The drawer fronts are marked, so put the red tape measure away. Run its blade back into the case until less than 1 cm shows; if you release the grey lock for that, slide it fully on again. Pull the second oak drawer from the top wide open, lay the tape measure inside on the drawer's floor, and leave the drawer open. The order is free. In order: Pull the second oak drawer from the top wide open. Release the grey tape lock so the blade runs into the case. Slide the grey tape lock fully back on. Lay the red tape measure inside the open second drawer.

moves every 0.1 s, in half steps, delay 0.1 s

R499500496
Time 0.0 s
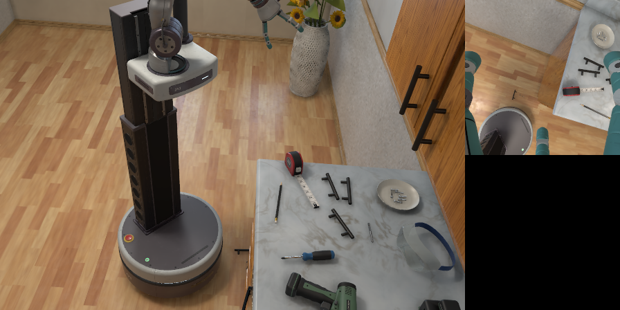C542 R550671583566575502485515402119t500431623i559534623m441534623e460606580

R499504496
R499512496e502512499
R497524497e500526500
R499536496e500538500
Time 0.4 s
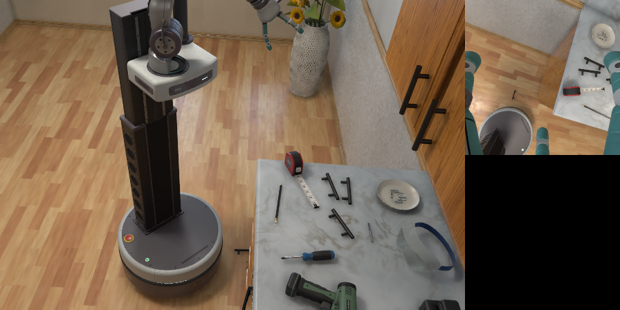C542 R550673583566575501485515402119t500431623i559534623m441534623e461607580

R499546496e502542499
R499552496e506544500
R499548496e504544499
R499546496e502544499
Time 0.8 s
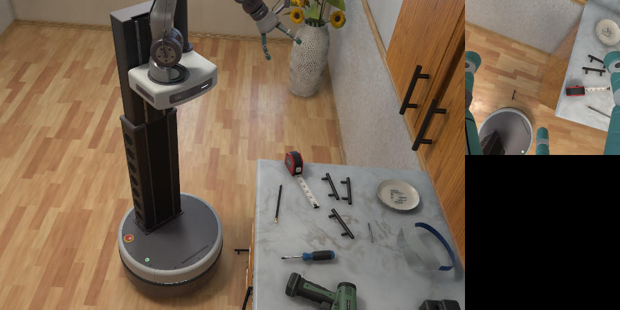C542 R550683583566575501485515402119t500431623i559534623m441534623e461615580

R497544497e502544499
R497542497e500542500
R499540498e502542499
R499540498e500542500
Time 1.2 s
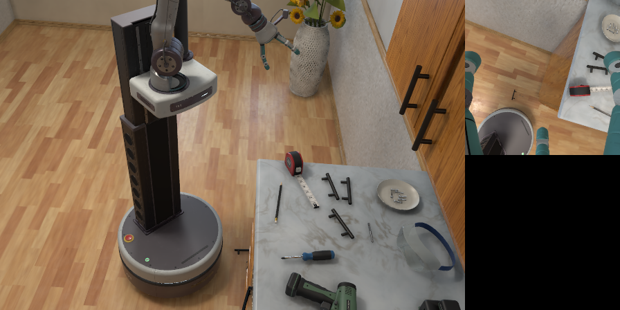C542 R550692583566575501485515402119t500431623i559534623m441534623e461624580

R499540496e500544500
R499542496e500544500
R499544496e502544499
R499542496e502544499
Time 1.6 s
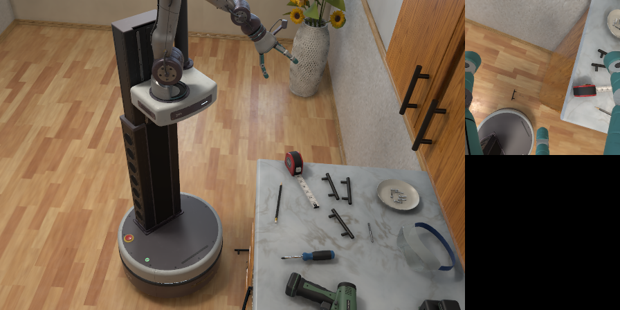C542 R550700583566575502485515402119t500431623i559534623m441534623e461633580

R497544497e500544500
R497544497e500544500
R499542496e502544499
R499536496e500544500
